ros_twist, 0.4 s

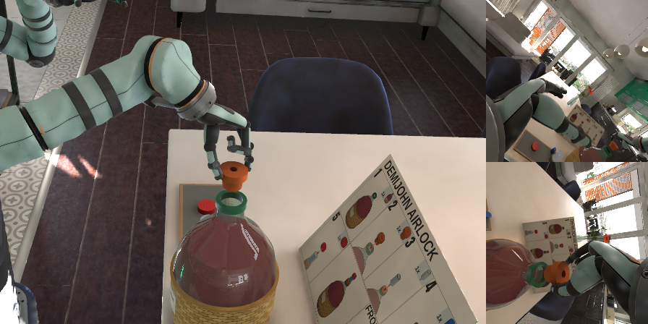R 591 -517 357, 8 -42 -90, 98 20 0, 27, tips 11 11 105, 13 63 105, 5 38 52. L 457 -14 449, 27 -96 2, -96 -27 5, 81, tips 13 10 103, 18 -89 104, 3 -89 105. Base. Camera 319 -1214 884, 31 76 -57, 94 -32 9

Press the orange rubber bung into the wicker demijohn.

right_twist: {linear: {x: -0.003, y: -0.006, z: -0.004}, angular: {x: 0.00, y: 0.00, z: 0.00}}
right_gripper: {position: 0.012}
right_thumb: {thumb_x: 0.000, thumb_y: 0.000, thumb_z: 0.000}
right_index: {index_x: 0.000, index_y: 0.000, index_z: 0.000}
right_middle: {middle_x: 0.000, middle_y: 0.000, middle_z: 0.000}
left_twist: {linear: {x: 0.000, y: 0.000, z: 0.000}, angular: {x: 0.00, y: 0.00, z: 0.00}}
left_gripper: {position: 0.081}
left_thumb: {thumb_x: 0.000, thumb_y: 0.000, thumb_z: 0.000}
left_index: {index_x: 0.000, index_y: 0.000, index_z: 0.000}
left_middle: {middle_x: 0.000, middle_y: 0.000, middle_z: 0.000}
cmd_vel: {linear: {x: 0.000, y: 0.000}, angular: {z: 0.000}}
